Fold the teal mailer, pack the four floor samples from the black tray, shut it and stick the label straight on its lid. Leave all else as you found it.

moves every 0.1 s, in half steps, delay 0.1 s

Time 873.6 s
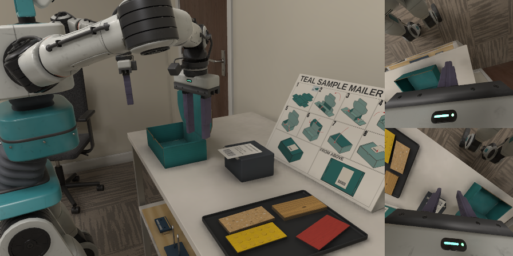C519 R505579457500600507433495574069e481502380 L434579559504600494482507598000e366499597

R581510445499516495500
R581514445499518495500
R579516444499518495500
R579518444500518496500
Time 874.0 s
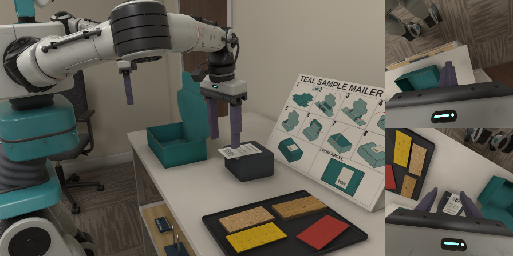C519 R520581446503600507442497581073e480504378 L434579559504600494482507598000e366499597

R580518447501518494500
R580522447499518495500e505504507
R578522446499516495500e507504511
R579524449500516493500e512506516
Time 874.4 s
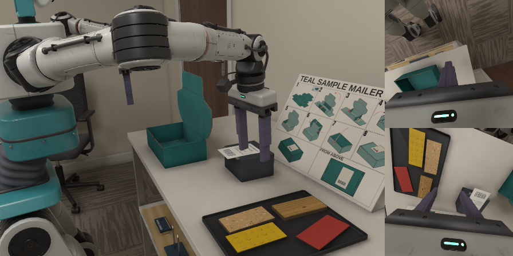C519 R540586433508600506454498589073e481507378 L434579559504600494482507598000e366499597

R577528448500518496500
R573532450500516496500
R565536457499514495500
R546544469499510495500
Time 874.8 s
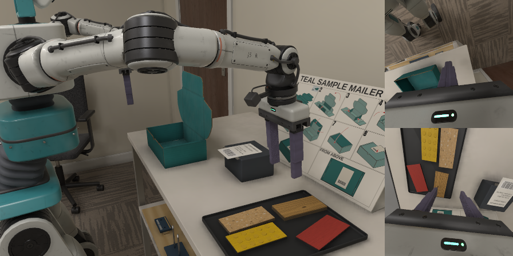C519 R556593421511599505465499594073e484511384 L434579559504600494482507598000e366499597

R528550484500506496500
R513546494
R504536498
R500520500
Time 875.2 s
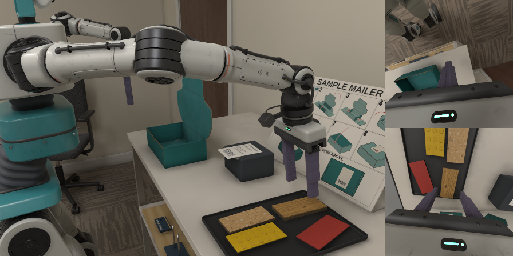C519 R561602418513599504469500595073e486515386 L434579559504600494482507598000e366499597

hold
hold
hold
hold
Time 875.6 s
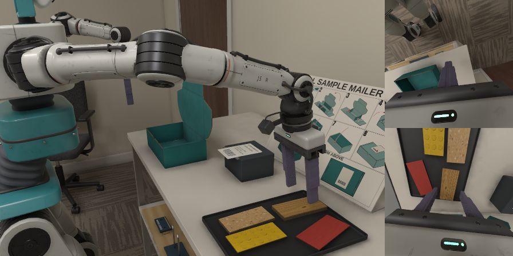C519 R561604418513599504469500595073e486516386 L434579559504600494482507598000e366499597

hold
R499512497
R496524495
R496530495
R499530497
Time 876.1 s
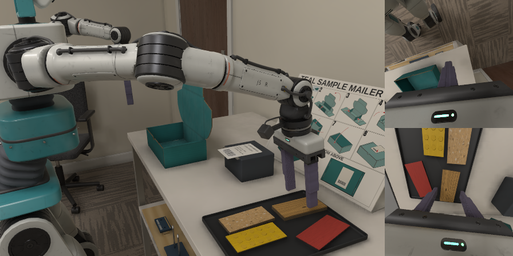C519 R561607417513599504469500595073e486517386 L434579559504600494482507598000e366499597

R500524500
R500520500e502502508
R500516500
R500514500
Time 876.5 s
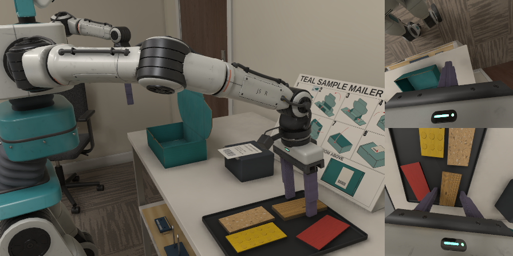C519 R561612417513599504469500595073e487519387 L434578559504600494482507598000e366499597

R500510500
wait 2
R500500500500500500460
R500500500500500500460
R500500500500500500460
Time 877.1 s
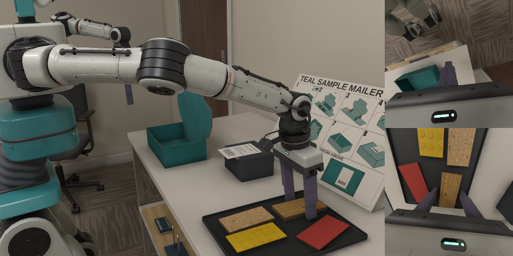C519 R561614417513599504469500595073e487519388 L434579559504600494482507598000e366499597

hold
R500500500500500500460
R500500500500500500490
R500498500500500500490
R500500500500500500490
R500500500
hold
